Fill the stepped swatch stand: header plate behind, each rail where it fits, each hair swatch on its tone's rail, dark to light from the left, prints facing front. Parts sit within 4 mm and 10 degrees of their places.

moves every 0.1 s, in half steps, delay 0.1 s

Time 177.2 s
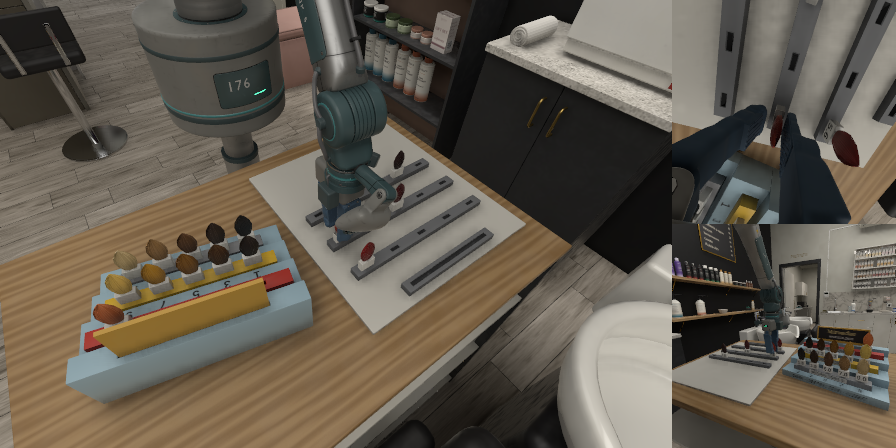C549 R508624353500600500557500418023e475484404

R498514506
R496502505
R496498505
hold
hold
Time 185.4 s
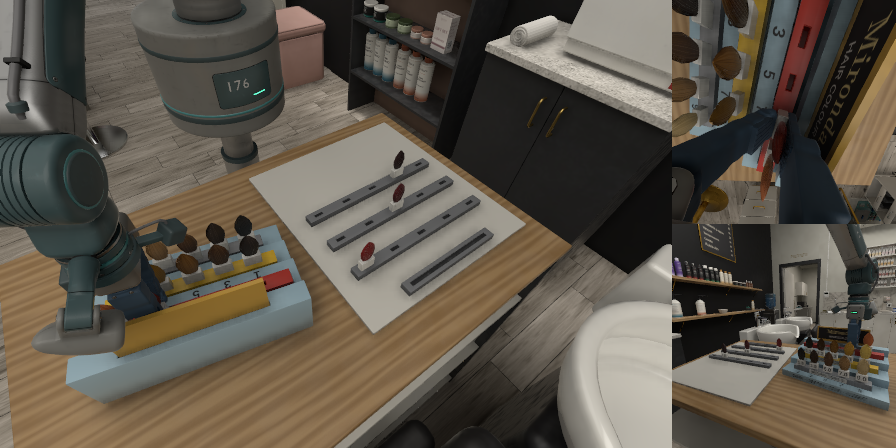C549 R441609303500600499537500407011e434496386

hold
R500498504500500500512
hold
hold
hold
hold
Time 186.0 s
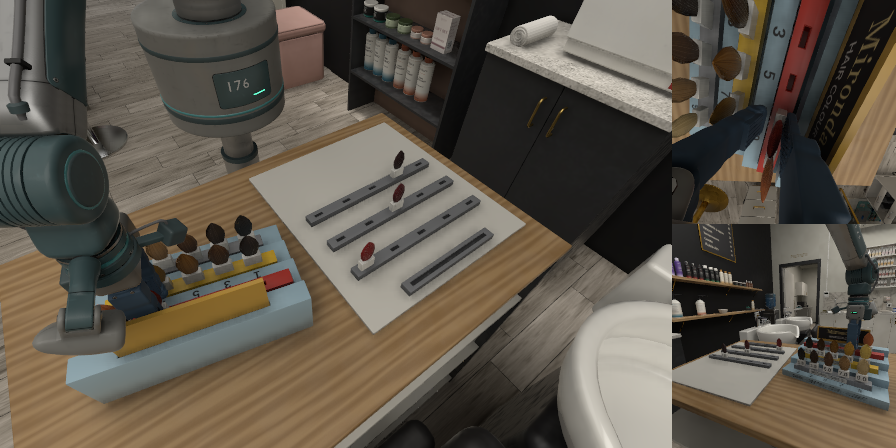C549 R441609303500600500537500407023e434497386

hold
R500478500
R502456496
R503424499
R506404502
R516402509500498500500
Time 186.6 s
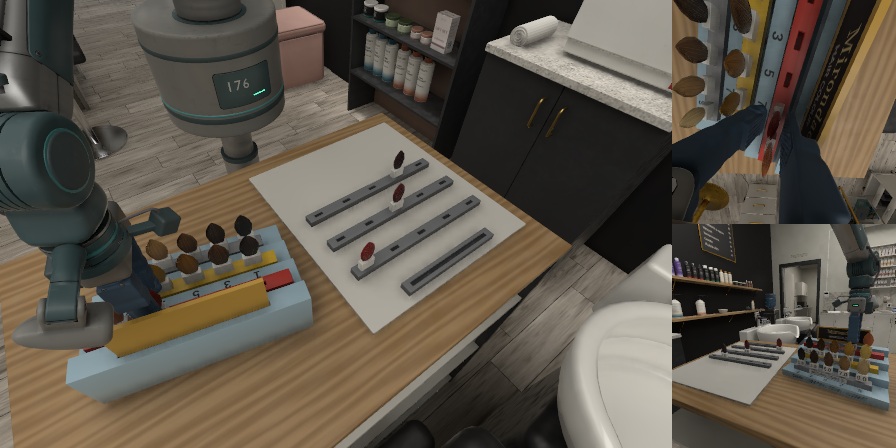C549 R441601302500600499537500407023e434492387

R534420518500496500500
R561448531500494500500
R586474544500492500500
R597500548502492501500
R598516547500492500500
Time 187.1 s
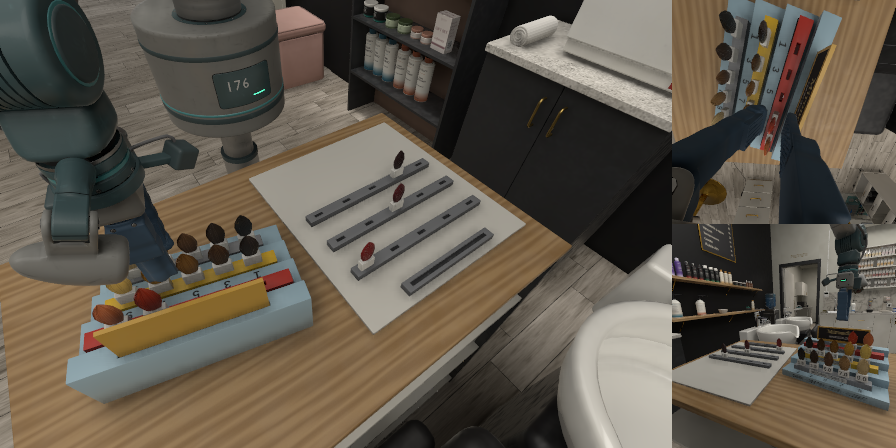C549 R454584308500600499540499409023e440478394

R594524545500492500500
R594524545501492498500
R596526546501492498500
R596528546500492500500
R595532543500492500500
